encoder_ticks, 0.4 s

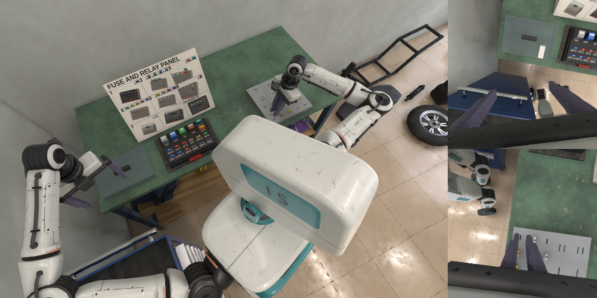R joints 116 100 -109 116 -82 91 -55, 327 -438 925, 7 18 -98, 95 -32 1, 17. L joints 124 47 -100 86 113 -106 40, 468 283 1117, 0 0 -100, 0 -100 0, 128. Torso joints 335. Base. Camera 25 133 1822, 34 -27 -90, -71 -70 -5
3364,3190,813,3367,1115,3086,1428,17,3463,2583,905,3030,3329,839,2509,128,335,0,0,2048

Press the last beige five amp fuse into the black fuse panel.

3339,3249,797,3307,1086,3073,1310,17,3463,2582,905,3029,3329,839,2508,128,334,0,0,2048
